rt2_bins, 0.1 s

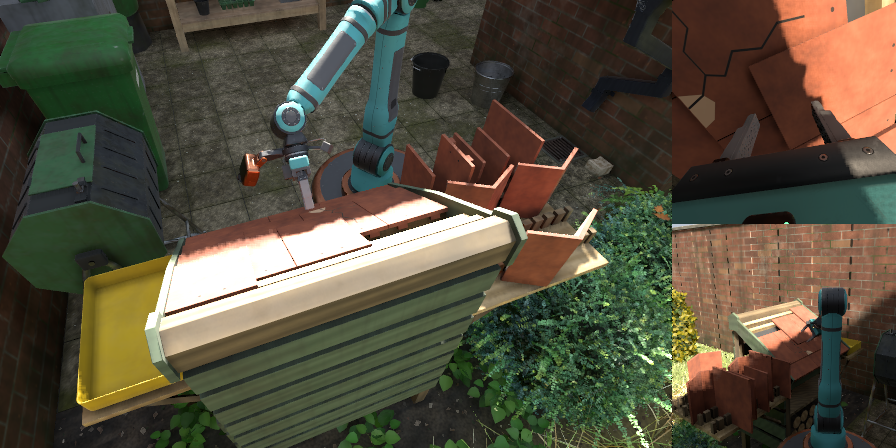R 633 78 902, 47 56 -68, 53 44 73, 72. Base. Camera 1204 502 1630, -57 -34 -75, -51 86 0

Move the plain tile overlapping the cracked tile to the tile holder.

0 131 127 125 130 129 126 89 128 128 128
